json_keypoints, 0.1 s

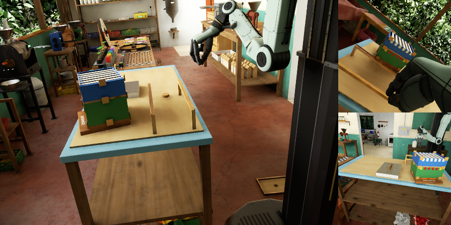R 296 -322 1092, 14 -1 -99, 99 -5 14, 0, tips 19 50 148, 31 61 150, 7 62 150, -14 49 72. Base. Camera 591 924 1403, -9 -91 -40, -99 14 -8
{"arm": {"points": [278.9, -321.5, 1210.5, 285.6, -321.6, 1090.3, 305.4, -322.6, 1093.1], "thumb": [19.2, 50.2, 147.9], "index": [31.3, 61.4, 150.2], "middle": [7.2, 62.4, 149.5], "ring": [-13.6, 48.8, 72.5]}, "base": [0.0, 0.0, 0.000]}

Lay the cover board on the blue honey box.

{"arm": {"points": [278.9, -321.7, 1210.3, 285.8, -321.8, 1090.1, 305.5, -322.8, 1092.9], "thumb": [19.5, 51.5, 147.4], "index": [31.0, 59.8, 149.6], "middle": [7.2, 62.4, 149.6], "ring": [-13.6, 49.6, 71.3]}, "base": [-0.5, 0.0, -0.025]}
